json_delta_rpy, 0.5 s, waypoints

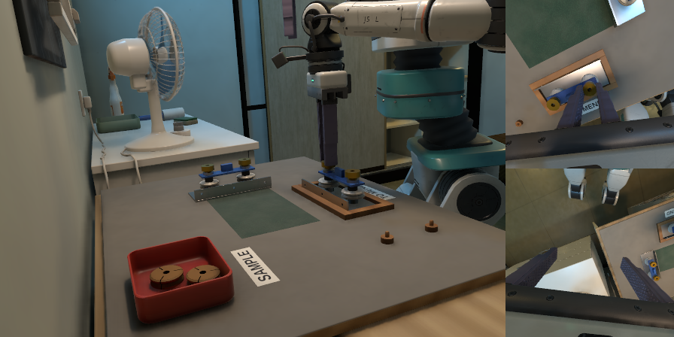R 372 8 353, 0 0 -100, 0 100 0, 128. L 286 391 87, 0 0 -100, 22 -97 0, 25. Base. Camera 295 1189 273, 17 -95 -24, -98 -16 -8

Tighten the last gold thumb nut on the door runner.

{"right": {"position": {"x": 0.1, "y": 0.3, "z": 0.5}}, "left": {"position": {"x": 0.4, "y": -0.3, "z": -0.7}, "rotation": {"roll": 0.0, "pitch": 0.0, "yaw": -22.4}, "grip": 0.00}, "base": {"forward": -0.1, "left": 0.0, "turn_left": 0.0}}
